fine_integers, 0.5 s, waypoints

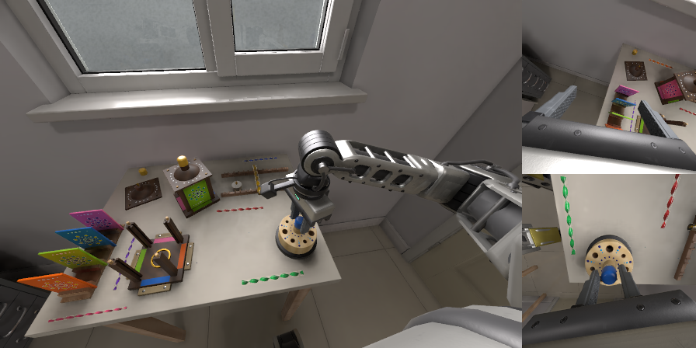R 326 -174 91, 0 0 -100, 99 15 0, 34. L 392 420 255, 64 1 -77, 2 -100 0, 110. Base. Camera 120 -21 473, 71 -18 -68, -25 -97 0
32582,-17423,9112,-20482,-23788,57,3423,39170,41980,25545,-29474,-239,-10645,11000,0,0,0

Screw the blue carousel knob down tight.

32525,-17435,9112,-7089,-30631,57,3423,39184,41994,25506,-29474,-241,-10645,11000,0,-2,-1
